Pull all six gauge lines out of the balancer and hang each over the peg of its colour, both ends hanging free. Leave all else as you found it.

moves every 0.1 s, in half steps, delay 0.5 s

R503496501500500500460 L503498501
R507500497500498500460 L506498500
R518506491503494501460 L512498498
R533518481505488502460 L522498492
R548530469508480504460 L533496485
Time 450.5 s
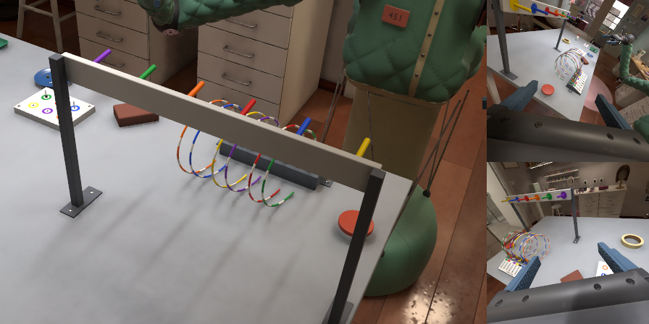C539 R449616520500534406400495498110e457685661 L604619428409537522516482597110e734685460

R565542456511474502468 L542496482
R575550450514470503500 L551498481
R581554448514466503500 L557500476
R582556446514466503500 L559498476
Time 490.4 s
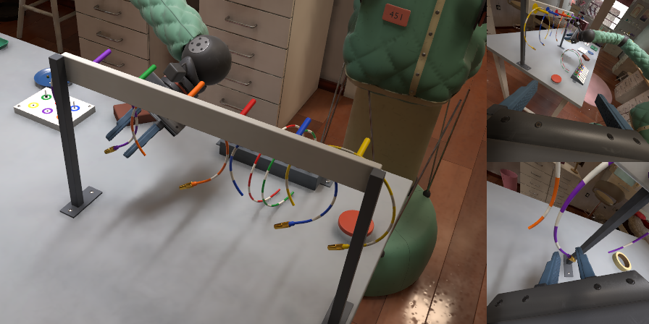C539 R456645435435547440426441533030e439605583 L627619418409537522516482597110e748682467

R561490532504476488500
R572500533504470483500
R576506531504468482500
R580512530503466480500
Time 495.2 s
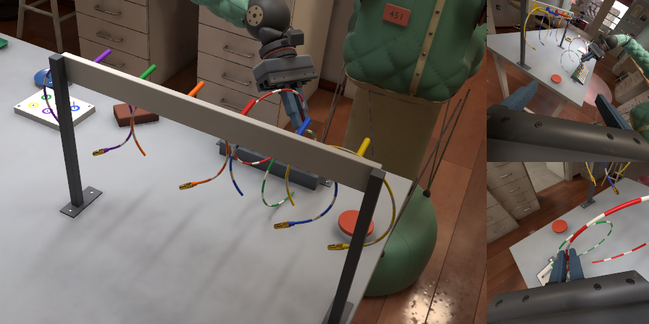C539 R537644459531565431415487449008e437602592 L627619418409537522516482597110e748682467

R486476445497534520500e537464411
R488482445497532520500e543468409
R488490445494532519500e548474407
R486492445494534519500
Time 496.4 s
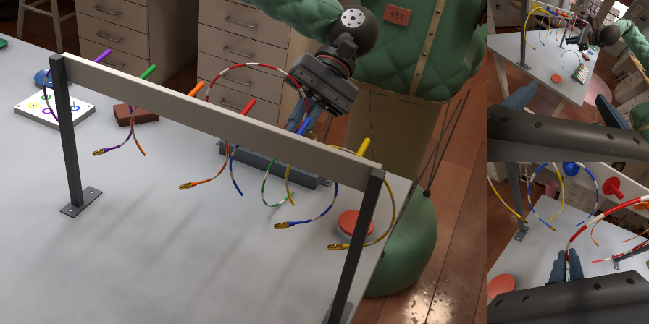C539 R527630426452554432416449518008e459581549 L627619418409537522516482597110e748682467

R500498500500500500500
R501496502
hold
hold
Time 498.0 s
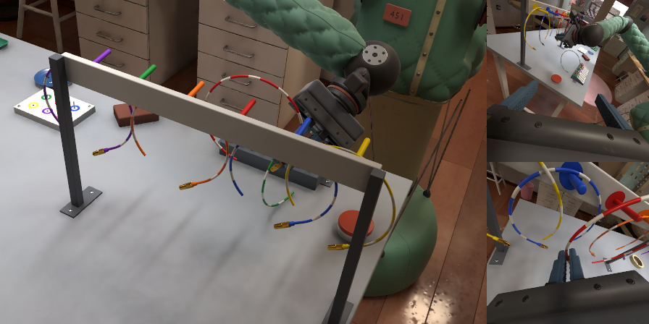C539 R522631411435547441426441534008e470580533 L627619418409537522516482597110e748682467

R482532503
R488522502
R493510503500500500522
hold
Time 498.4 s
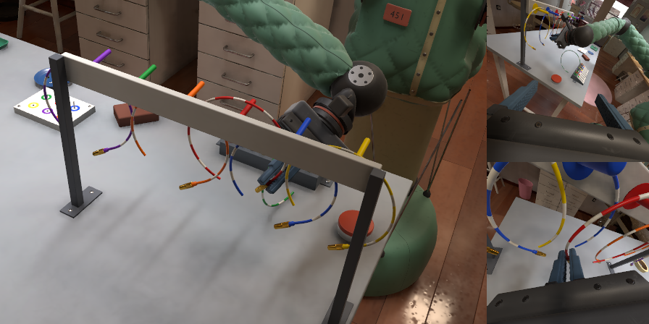C539 R516638406435547441427441533008e470583531 L627619418409537522516482597110e748682467

hold
hold
hold
hold
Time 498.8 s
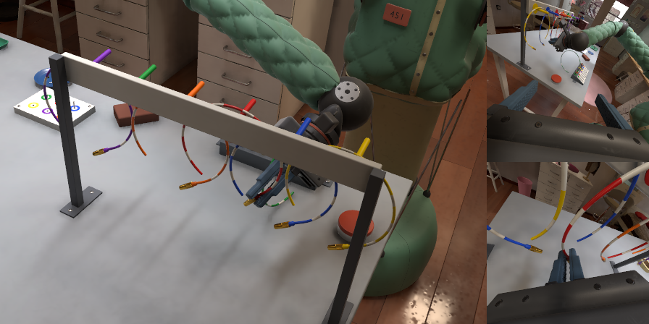C539 R513644406435547441427441533008e469588532 L627619418409537522516482597110e748682467

hold
hold
hold
R505492509
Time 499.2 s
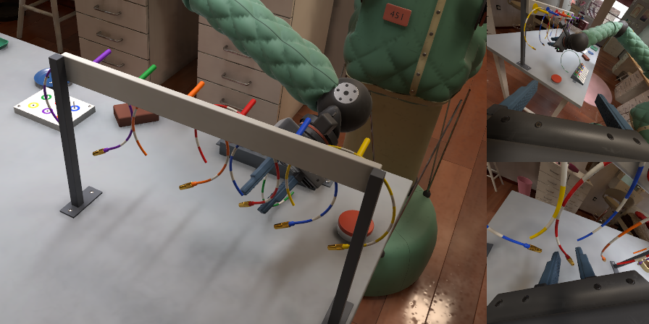C539 R513644406435547441427441533030e468588532 L627619418409537522516482597110e748682467

R513486517499498498500
R526478529500490496500e493492511
R535470542501484491500e484488525
R539464554503476486500e471490543
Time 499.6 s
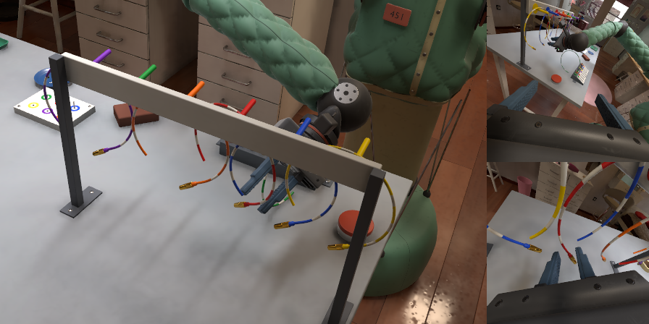C539 R513644406435547441427441533030e468588532 L627619418409537522516482597110e748682467

R537468559504470483500e460498558
R534468566504466482500e452502571
R530470570505466479500e450508577
R526474574505466479500e449514581
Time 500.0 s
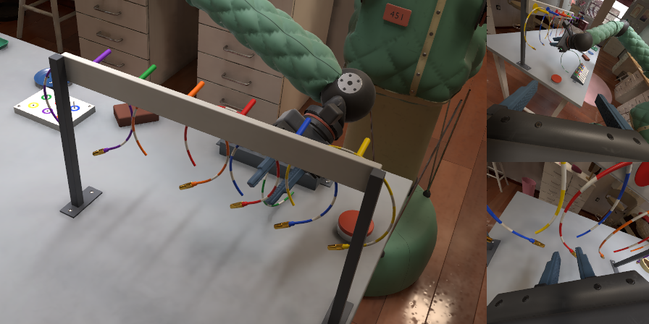C539 R517642410439549438424442530030e467587534 L627619418409537522516482597110e748682467

R524478576505466479500e454518581
R523484577506466481500e454522583
R523488579506464481500e458524586
R521498580503464480500e463530584
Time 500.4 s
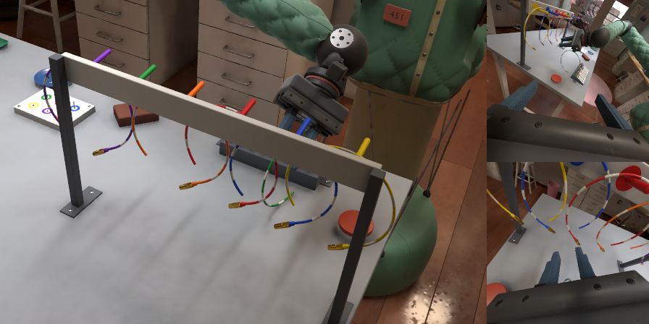C539 R525635423459557428413451511030e459584547 L627619418409537522516482597110e748682467

R523510577503466480500e464536582
R523524573505466479500e471542571
R523540566505466479500e473546566
R522554554506464481500
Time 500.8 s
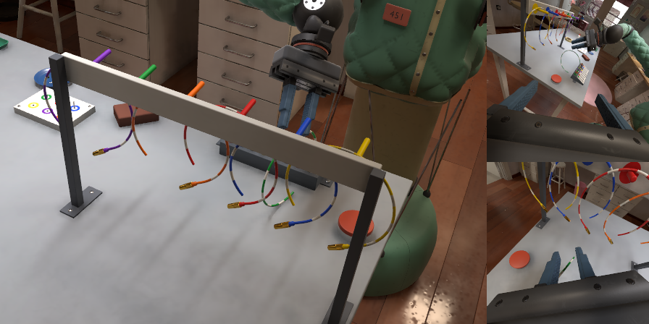C539 R530631438486563424408464487030e448586565 L627619418409537522516482597110e748682467

R524566540506464481500
R525572527505464479500
R523574515505466479500
R521570505504470482500e499542485
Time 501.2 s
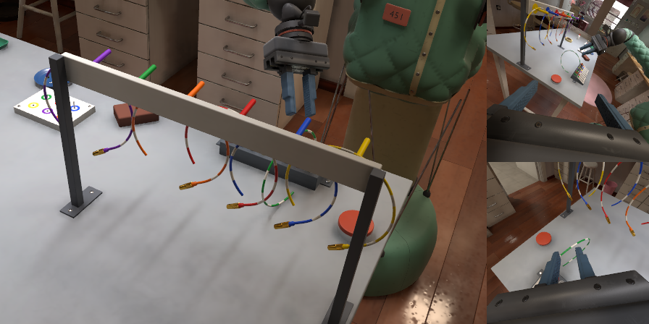C539 R535635454514566426410478463030e441592584 L627619418409537522516482597110e748682467

R522562496503476486500
R524548491501484491500
R520532486500492496500
R517518489
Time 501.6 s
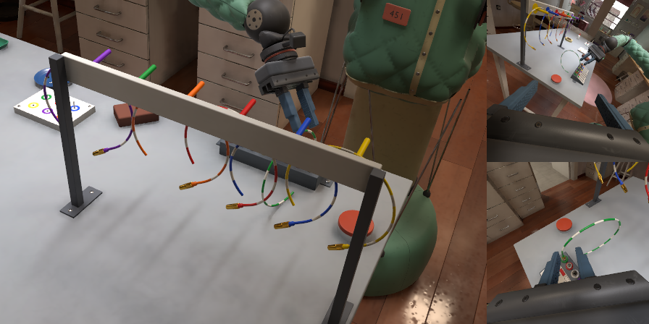C539 R540649461541564435420491441030e437602593 L627619418409537522516482597110e748682467

R511510494
hold
R500498500
hold
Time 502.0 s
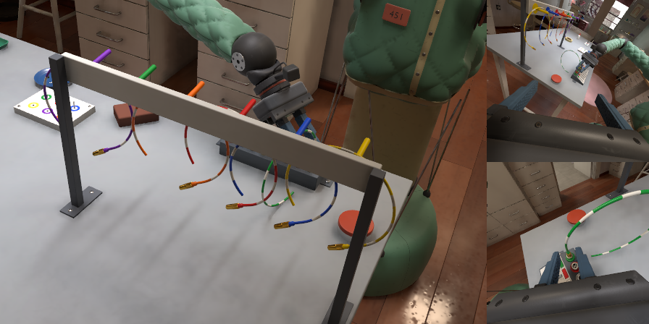C539 R545661460556561444429499429030e437610590 L627619418409537522516482597110e748682467

hold
R501498502500500500470
hold
hold
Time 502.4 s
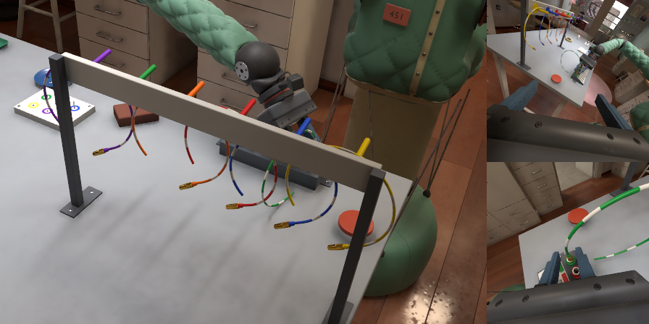C539 R546663458556561444430500429030e437611586 L627619418409537522516482597110e748682467

hold
hold
R501494504
R501490504
R501482504
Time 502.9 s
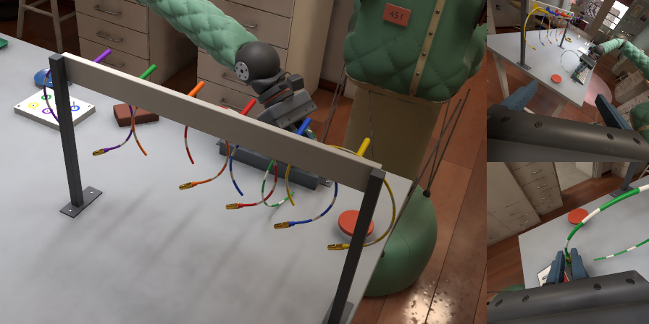C539 R546663458556561444430500429008e437611586 L627619418409537522516482597110e748682467

R500468504
R493462503499504503500e502480499 L501496504
R483462500498512505500
R469462497498520511500
R457462493497526516500
R448464487496532517500
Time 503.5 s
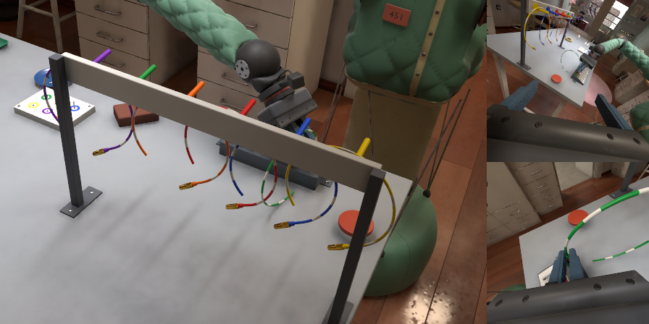C539 R546661458556561444430500429008e437611586 L627619418409537522516482597110e748682467

R442466483494534517500
R441470484494534519500e504482494
R440470482496534518500e506480487
R440470482496534518500e506482483
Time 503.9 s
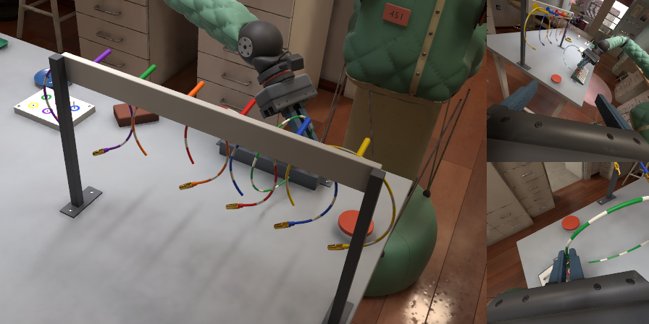C539 R542654457546564438423494436008e437605588 L627619418409537522516482597110e748682467

R439472480494534519500e507484478
R440474482494534519500
R438474483497534520500
R440474482497534520500
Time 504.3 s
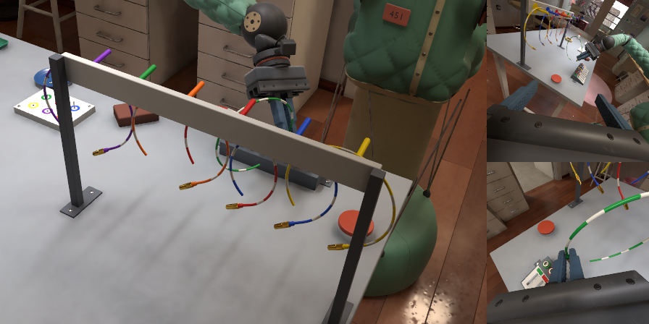C539 R529647453522565428412482457008e438601590 L627619418409537522516482597110e748682467

R439474480496534518500
R440474482496534518500e515480460
R438474483495534521500e516480458
R440476482495534521500e515484456
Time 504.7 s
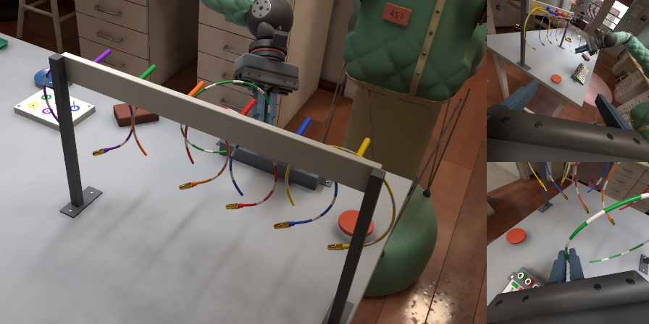C539 R517642449495564423407469480008e439597588 L627619418409537522516482597110e748682467

R440476482496534518500e518484452
R446476482496532518500
R451480482497528516500
R463486486498522511500
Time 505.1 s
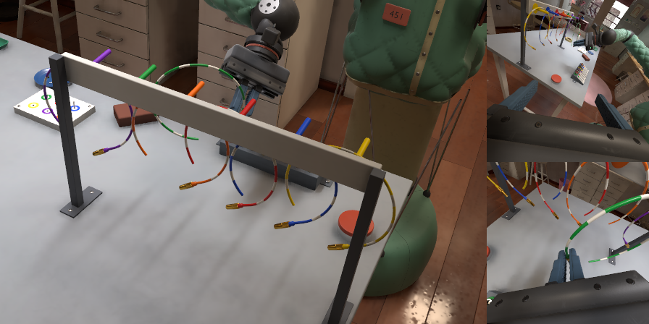C539 R504637444468559426410456504008e441593583 L627619418409537522516482597110e748682467

R478490491499514509500
R489494498498508505500
hold
R499498503500500500500
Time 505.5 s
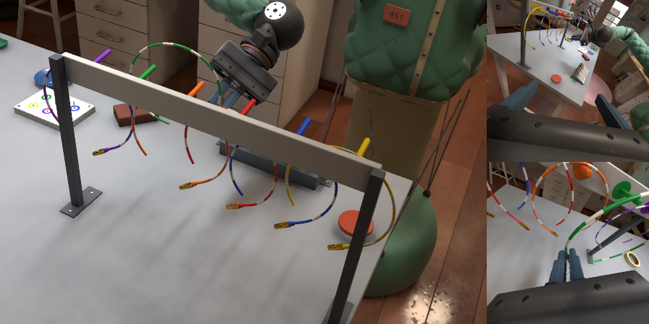C539 R492632440444551435421445526008e444589575 L627619418409537522516482597110e748682467

R499498503
hold
hold
hold
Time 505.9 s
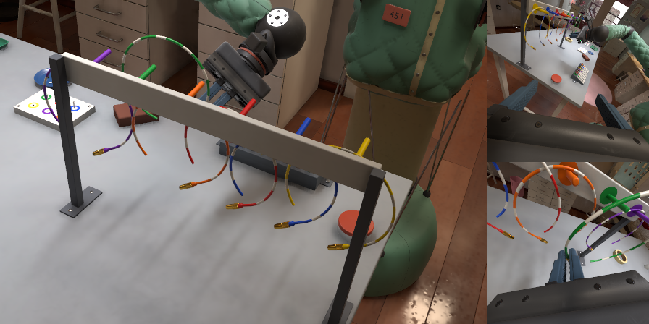C539 R487630438435547440426442534008e446587570 L627619418409537522516482597110e748682467

R494500496
R490500485
R482502470e511500472
R477504462501500502500
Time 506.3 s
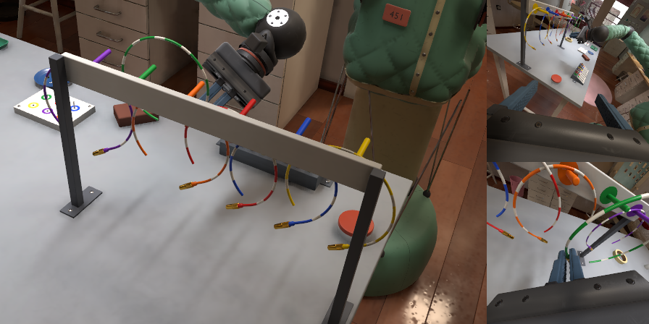C539 R487631438435547440426441534008e446588570 L627619418409537522516482597110e748682467

R473512461
R470520466
R471528479500500500500
R474536493
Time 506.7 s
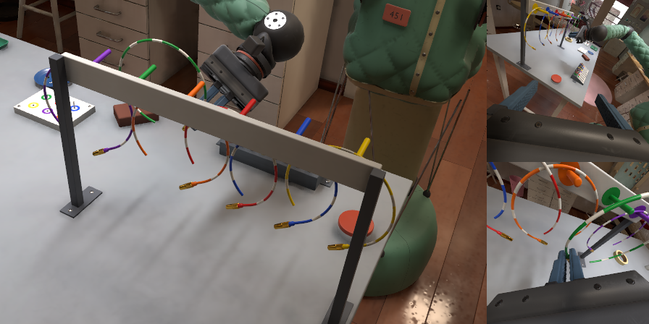C539 R486631435435547440426441534008e446588569 L627619418409537522516482597110e748682467

R477540500
R477536502
R482528504e500514494
R489516504500500500522
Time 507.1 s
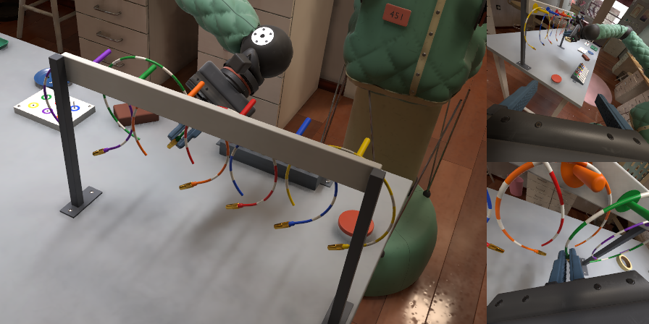C539 R480635427435547441427441533008e448589565 L627619418409537522516482597110e748682467

R495506504
R499500503
hold
hold
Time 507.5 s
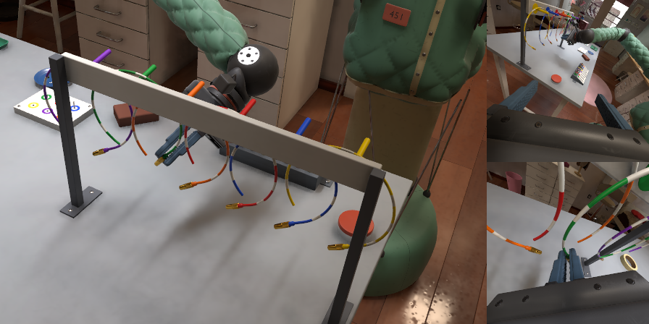C539 R475643426435547441427440533008e447594565 L627619418409537522516482597110e748682467

hold
hold
hold
hold
